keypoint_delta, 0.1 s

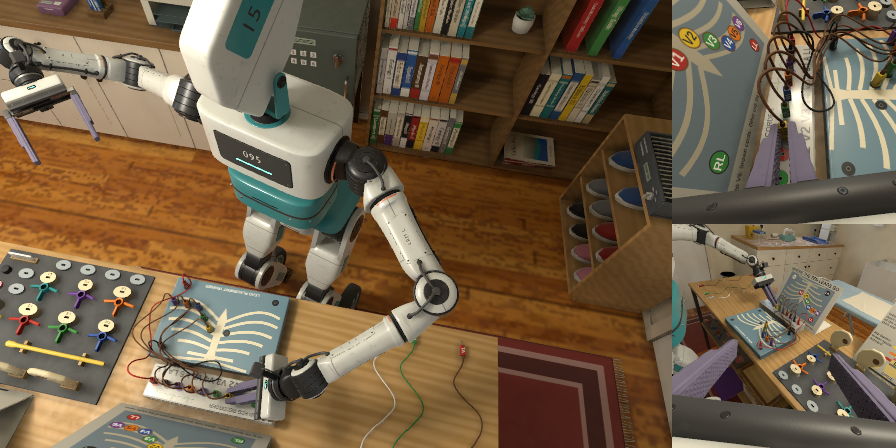R -629 792 711, 50 44 -74, -83 0 -56, 128. L -217 1074 202, -71 70 0, 0 0 100, 11. Base. Camera 1145, 2 84 53, 100 -2 0

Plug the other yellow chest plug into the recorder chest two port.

R500500500 L501501500500500515500500485 B500500500
